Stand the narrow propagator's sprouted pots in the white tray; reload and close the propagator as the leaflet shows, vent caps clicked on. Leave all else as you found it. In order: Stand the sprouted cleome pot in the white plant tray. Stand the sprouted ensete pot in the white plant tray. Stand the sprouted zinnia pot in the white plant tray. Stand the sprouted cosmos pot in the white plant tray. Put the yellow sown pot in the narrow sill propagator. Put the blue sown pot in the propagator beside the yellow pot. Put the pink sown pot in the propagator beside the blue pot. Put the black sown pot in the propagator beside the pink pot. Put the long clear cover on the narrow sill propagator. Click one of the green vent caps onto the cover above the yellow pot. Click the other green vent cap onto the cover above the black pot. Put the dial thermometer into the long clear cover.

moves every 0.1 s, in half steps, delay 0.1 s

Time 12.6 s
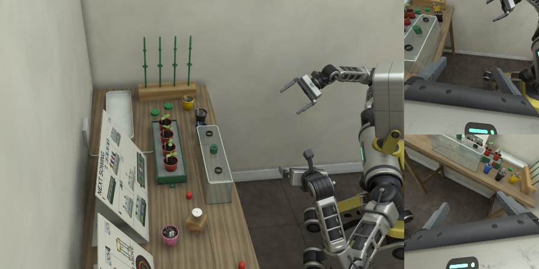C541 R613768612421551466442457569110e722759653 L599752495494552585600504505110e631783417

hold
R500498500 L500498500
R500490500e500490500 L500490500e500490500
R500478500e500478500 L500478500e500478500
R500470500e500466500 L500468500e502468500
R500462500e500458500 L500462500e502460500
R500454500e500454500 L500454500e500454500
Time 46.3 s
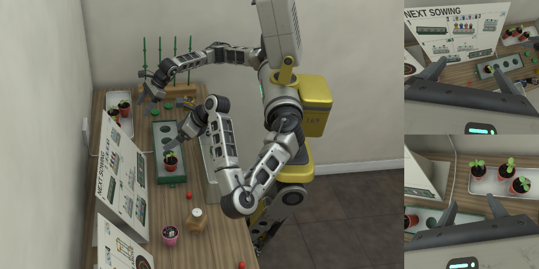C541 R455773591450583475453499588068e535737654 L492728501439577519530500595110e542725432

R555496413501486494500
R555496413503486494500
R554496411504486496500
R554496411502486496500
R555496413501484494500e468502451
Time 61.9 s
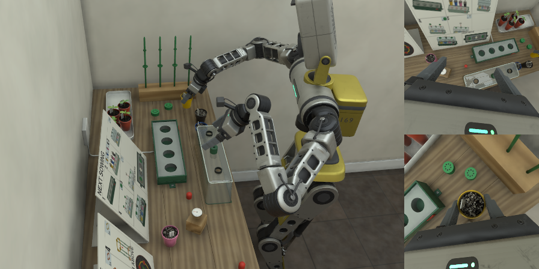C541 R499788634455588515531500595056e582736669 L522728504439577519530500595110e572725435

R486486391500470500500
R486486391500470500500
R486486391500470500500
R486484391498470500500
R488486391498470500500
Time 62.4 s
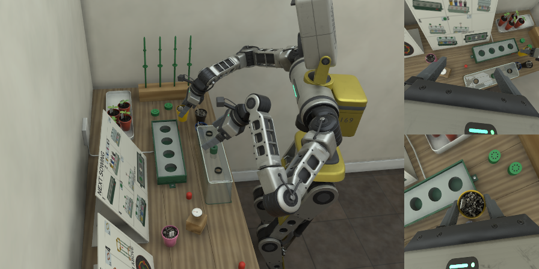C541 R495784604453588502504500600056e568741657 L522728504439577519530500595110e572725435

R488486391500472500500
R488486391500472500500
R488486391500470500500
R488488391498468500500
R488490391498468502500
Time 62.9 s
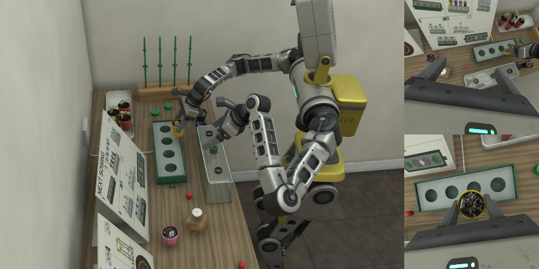C541 R492780574455589489475500597056e555743639 L522728504439577519530500595110e572725435

R490494392500468502500
R490500392500470500500
R488504397500474500500
R491506417498480500500
R495506442498486500500
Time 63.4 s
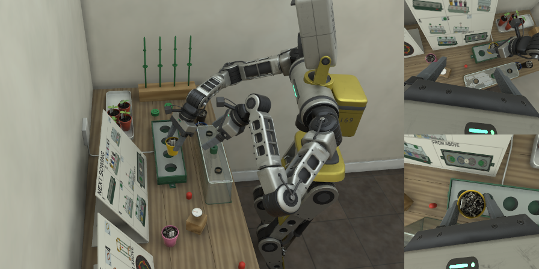C541 R488779544460589476449500586056e547741618 L522728504439577519530500595110e572725435

R497504472
hold
hold
hold
hold
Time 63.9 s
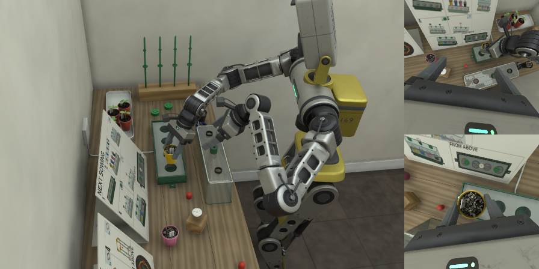C541 R488780536462588473443500582056e546740612 L522728504439577519530500595110e572725435

R500520500
R500540500
R500546500
R500542500
R500538500
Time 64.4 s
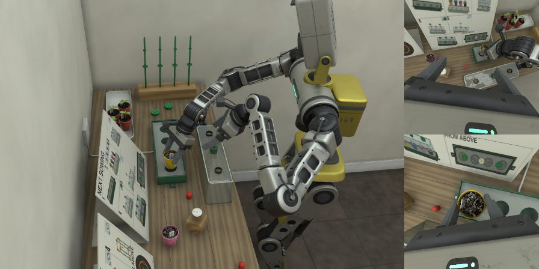C541 R487788536462588473443500582056e547743611 L522728504439577519530500595110e572725435

R500534502
R500524500
R500518500
R500510500
R500502500500498500512
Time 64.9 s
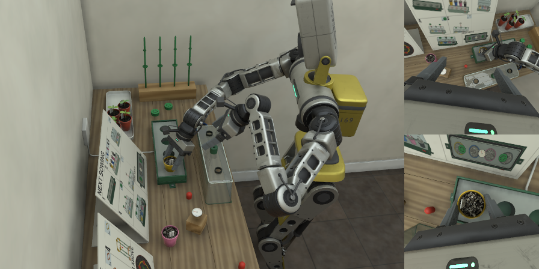C541 R487795536461588473443500582056e549746610 L522728504439577519530500595110e572725435

hold
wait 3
R500500500
hold
hold
R504472502
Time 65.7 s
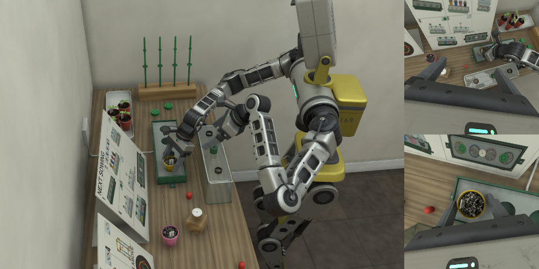C541 R487796536462588473443500582068e549746610 L522728504439577519530500595110e572725435

R509444507
R515430526500498500500
R523434546502494500500
R532452569502490500500
R540468586502486498500
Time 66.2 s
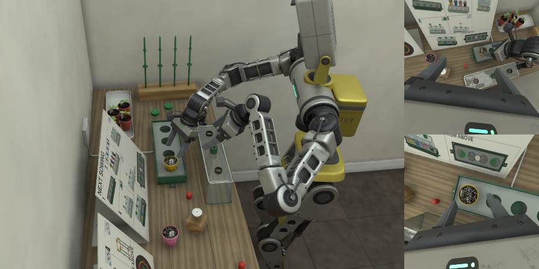C541 R492781543462588472440500580068e548742619 L522728504439577519530500595110e572725435

R543478594502484498500
R543482594500484498500
R547486593500484498500
R547490593502486498500
R549494593502484498500
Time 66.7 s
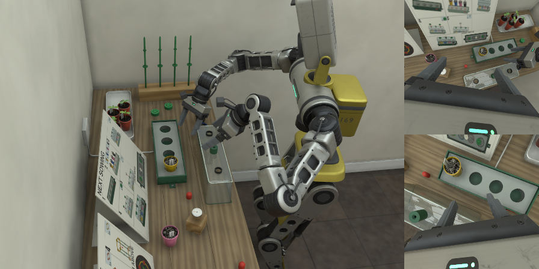C541 R504775569467589468429500571068e557740645 L522728504439577519530500595110e572725435

R551498593502484498503
R551502591502484498500
R548504587502484498500
R540506570502488498500
R529506547500492498500
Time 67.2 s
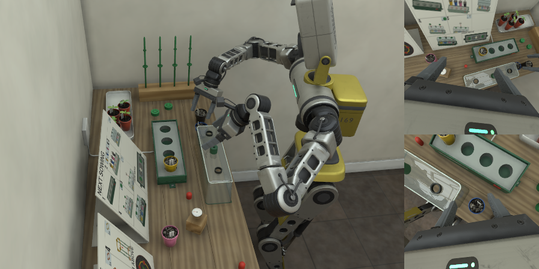C541 R517775593473590465420499560071e576734667 L522728504439577519530500595110e572725435

R515504524
hold
hold
hold
hold
R496528496
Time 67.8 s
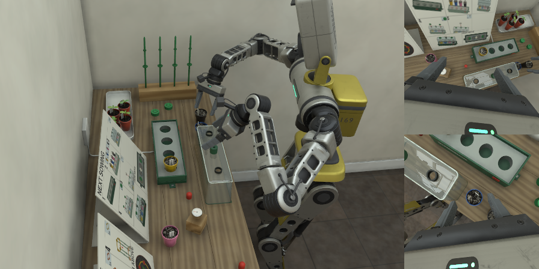C541 R520775598474590464419500558071e582731671 L522728504439577519530500595110e572725435

R493556495
R493566493
R493564493e495520489
R495558494e495516491
R497550494
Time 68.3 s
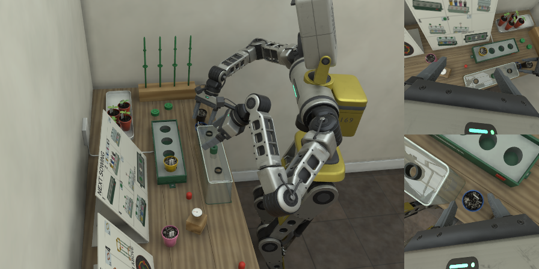C541 R519790596475590464419500558071e582736669 L522728504439577519530500595110e572725435

R498542496
R498536498
R500522498
hold
R500500500
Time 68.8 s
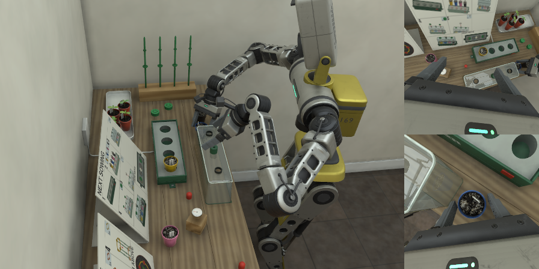C541 R518799595475590464419500558071e581740667 L522728504439577519530500595110e572725435

R500500500500500500460
R500500500500500500460
R500500500500500500460
R500500500500500500490
R500500500500500500490
R500500500500500500490
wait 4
R498472500
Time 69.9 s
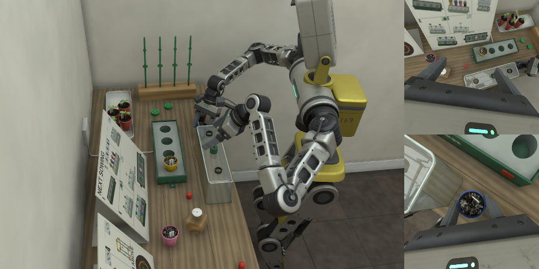C541 R518799595474590464419500558056e581740667 L522728504439577519530500595110e572725435

R494446503
R471442507500502500500
R443450509500504500500
R422458491500506500500
R416466467500508500500
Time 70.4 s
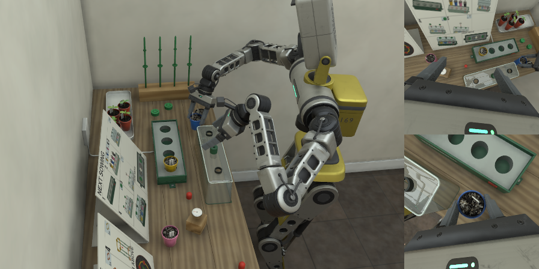C541 R509787597474590465420500560056e578737666 L522728504439577519530500595110e572725435

R427474440502510500500
R442482418502510502500
R453486405500510502500
R460486400500510500500
R464488399500510500500
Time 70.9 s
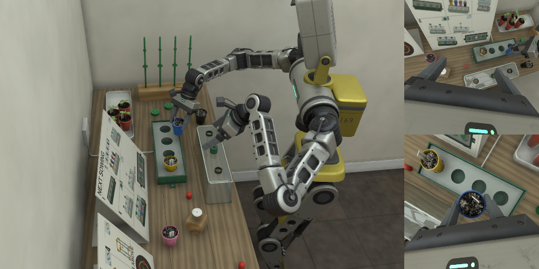C541 R492781576471590467425500567056e559739648 L522728504439577519530500595110e572725435

R467492403500510502500
R475498422
R482504448498504502500
R491504475
R499502492500500500500
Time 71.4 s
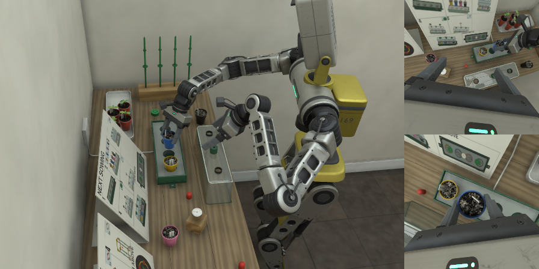C541 R485780556469590469430500571056e548739628 L522728504439577519530500595110e572725435

R500500500
hold
R500502500
R500520500
R498540500
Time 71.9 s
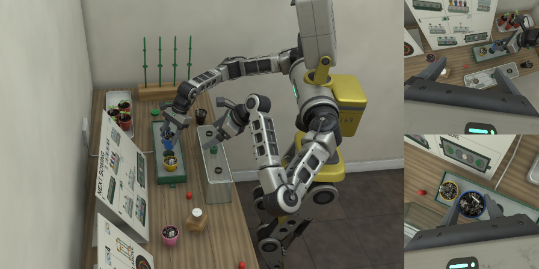C541 R485781555469590469430500571056e548739627 L522728504439577519530500595110e572725435

R498546502
R500542500
R500536500
R500532500
R500526500
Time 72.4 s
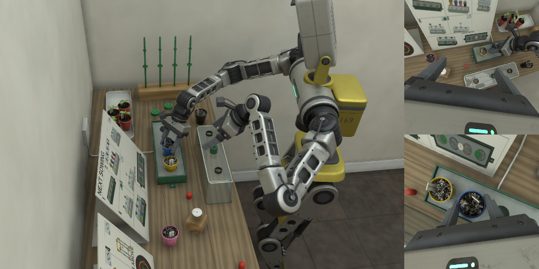C541 R484792555469590470430500571056e550743626 L522728504439577519530500595110e572725435

R500518500
hold
R500504500500500500512
hold
hold
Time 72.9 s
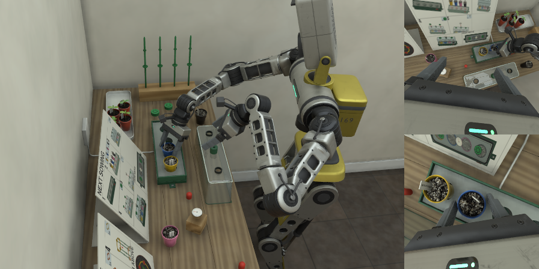C541 R484796555469590469430500571068e550745625 L522728504439577519530500595110e572725435

hold
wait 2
R502476504 L488520481500494498496
R505450507 L477540458500488496489
R510436513498502502500 L469556441499484494500
R517434524496506502500 L462566432499482492494
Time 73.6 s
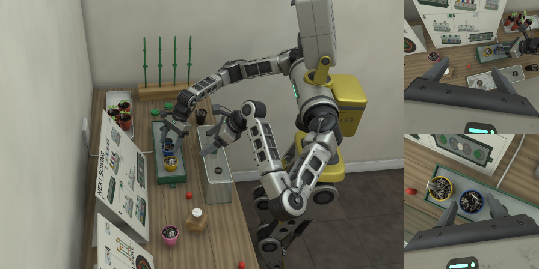C541 R485789556468590469430500571068e550743627 L518734498439578515524500597099e576726433

R527450547495514507500 L460570430499480492500
R536466566491522513500 L462568430499480492493
R543476574489526513500 L462568430499480492500
R543478576489526513500 L462570428499480492494
R541480576491526513500 L459570426499480492500
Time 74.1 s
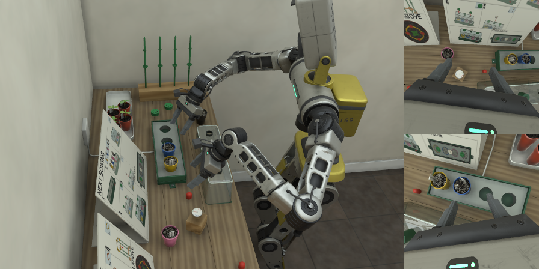C541 R494777572454584470444499583068e558741645 L507753478444583504505499600080e587729428

R538480572491524513500 L460568428499480492493
R531484557493518511500 L462568432499480492500
R520490538495512507500 L464566434499480494497
R510494519 L470552447500484496500
R503498506500502500500 L480538464500490496500
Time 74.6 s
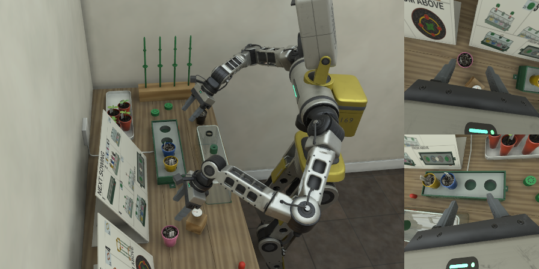C541 R503773587441577474459500591068e573740662 L497772459451587493487500599070e588733429

L490518481
L496504496500498500500
hold
hold
L500500500
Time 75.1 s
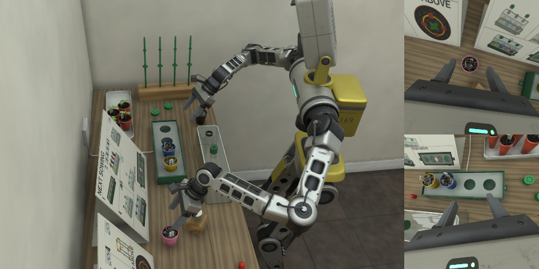C541 R503772588441577474460500591068e574740662 L495775455452588492483500599070e587734430

hold
L498514500
L494540501
L492560499
L490566499
L492562501
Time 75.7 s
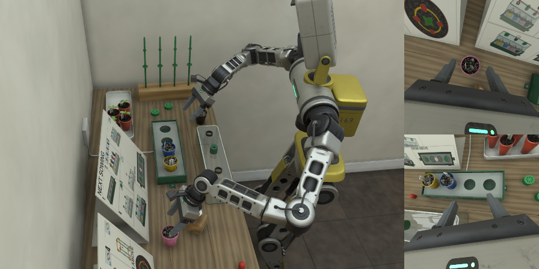C541 R503772588441577474460500591068e574740662 L493785455453588492483500599070e586737432

L494552499
L494544499
L496542498
L498530500
L500512500
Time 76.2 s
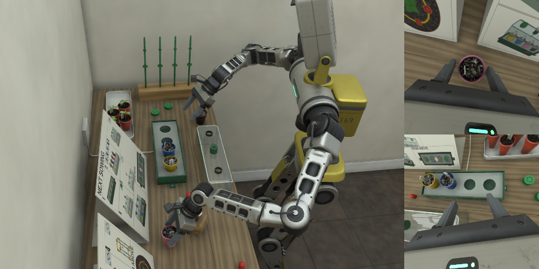C541 R503772588441577474460500591068e574740662 L492799455453588492483500599070e585743434

L500502500
hold
L500500500500500500460
L500500500500500500460
L500500500500500500460
L500500500500500500490
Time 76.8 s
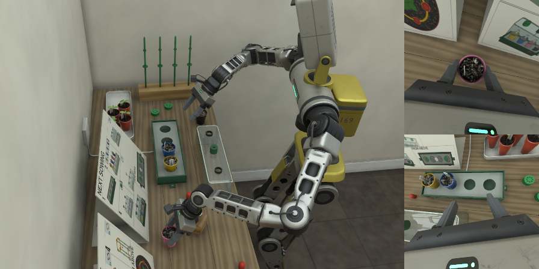C541 R503772588441577474460500591068e574740662 L492799455452588492483500599055e585743435

L500500500500500500490
L500500500500500500490
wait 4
R515500526500510500500 L500474500
R532500555500520500500 L499450506
R545500577500528500500 L497442528500504500500
R550500589500534500500e568466551 L494450555500510500500
R553502593500534500500e572454548 L491460580500514500500
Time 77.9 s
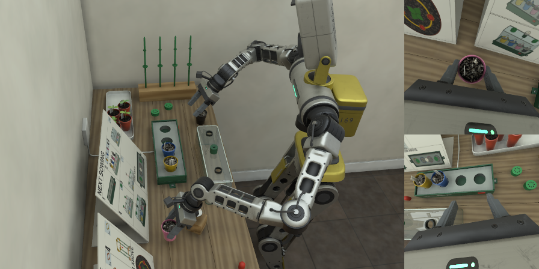C541 R509772598438577482472500596068e582738668 L491791458452587492484500599055e584741434

R552500589500532500500 L491468596500516500500
R540500572500526500500 L489472602500518500500
R528500551500520500500 L487472600500518500500
R515500526 L489474602500518500500
L489474602500518500500
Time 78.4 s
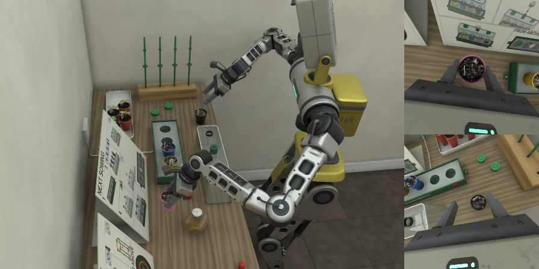C541 R521772619435576499499500600068e599726678 L489782483452588500500500600055e574744442

L489474602502518500500
L489472600502518500500
L491472600500518500500
L489472602500518500500
L489474602500516500500
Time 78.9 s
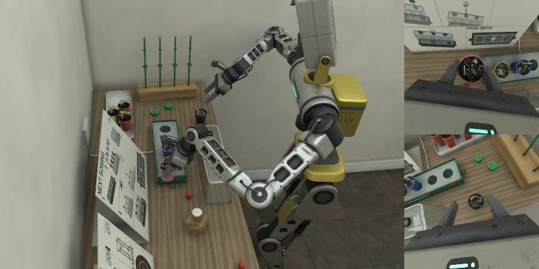C541 R522772620435576500500500600068e599725679 L486774511452588508517500598055e560745456

L489472602500516500500
L491474602500518500500
L491476602502518502500
L492484604502520502500
L492494604500520500500
